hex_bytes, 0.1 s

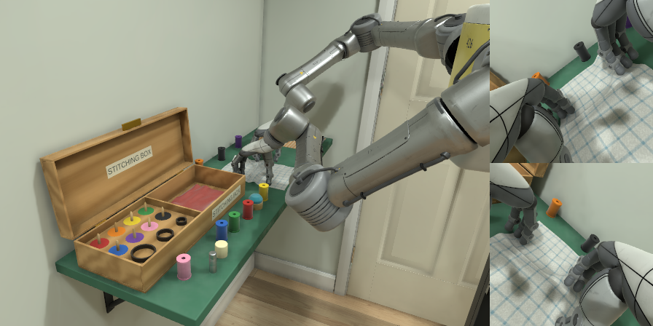R 85 468 1157, 1 100 -3, -97 2 22, 45, tips 13 18 134, 25 79 136, 6 79 135, -11 80 132. L 43 482 1029, 0 100 4, 88 2 -47, 84, tips 10 0 134, 25 -99 136, 7 -101 135, -12 -95 131. Base. Camera 498, 1 39 92, 100 -3 0

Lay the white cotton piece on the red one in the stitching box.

7F482F81B82881B81D9F780280C80080080080080080080080080080080080080080080080032B800800800800800800800800800800800800800800800
